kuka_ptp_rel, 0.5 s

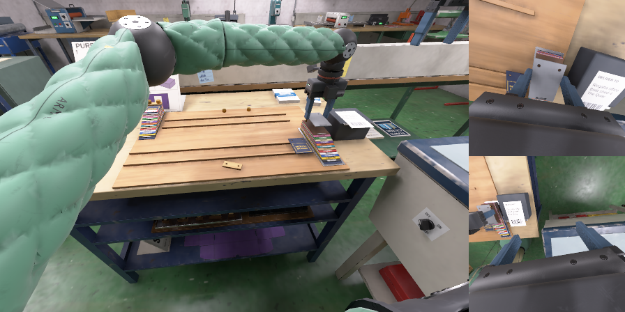R joints 0 113 14 92 114 -102 7, 599 -719 308, 0 0 -100, 0 -100 0, 110. L joints 107 -16 -95 70 108 -86 78, 642 -448 87, 0 0 -100, -13 -99 0, 57. Torso joints 472. Camera 142 -29 400, 74 -18 -65, -24 -97 -1

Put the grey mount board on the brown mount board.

R: PTP_REL {A1 0.03, A2 -0.05, A3 -0.03, A4 0.04, A5 -0.04, A6 0.01, A7 0.02}
L: PTP_REL {A1 -0.76, A2 -0.10, A3 -1.42, A4 0.42, A5 -0.29, A6 1.49, A7 0.15}
L: GRIP(53.4)
